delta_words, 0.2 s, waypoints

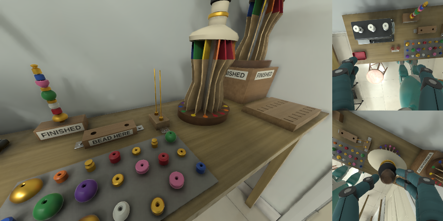R 144 -162 394, 0 100 -1, 58 1 82, 36, tips 0 -27 145, 12 26 146, -12 26 147. L -382 -155 31, 0 100 1, 95 0 33, 126, tips 0 75 145, 12 -74 147, -12 -74 147. Base. Head -19 27. Camera 972, 0 45 89, 100 0 0

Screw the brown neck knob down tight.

R right 0 cw 1 close 2t500502500i500498500m500498500 L right 0 B500500500 E500499
